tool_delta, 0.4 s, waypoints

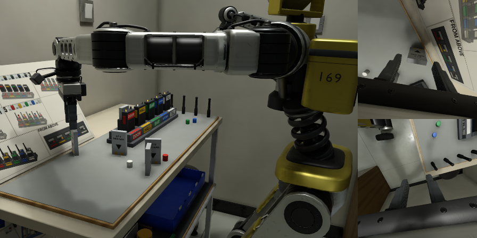R 189 140 1241, 0 100 0, -91 0 41, 36. L -304 267 841, 0 100 0, -47 0 88, 63. Base. Camera 1180, 1 28 96, 100 -4 0

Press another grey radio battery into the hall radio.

R500500500 L499500518500500499500 B500500500
